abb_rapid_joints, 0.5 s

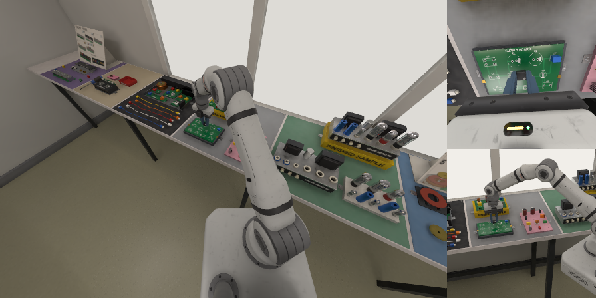R joints -24 48 76 0 55 53, 656 261 66, 1 0 -100, -48 -88 0, 19. Torso joints 521. Base. Head 0 53. Camera -2 150 682, 60 0 -80, 0 -100 0
MoveAbsJ [-23.7,48.2,76.4,-0.4,55.3,52.7], vmax, fine, tool0;
g_MoveTo 19.5;
Set_torso [521.4];
Set_base [0.0,0.0,0.0];
Set_head [0.0,53.0];

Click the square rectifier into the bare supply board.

MoveAbsJ [-26.4,50.4,74.2,-0.1,55.1,55.4], vmax, fine, tool0;
g_MoveTo 0.5;
Set_base [0.1,0.0,0.0];
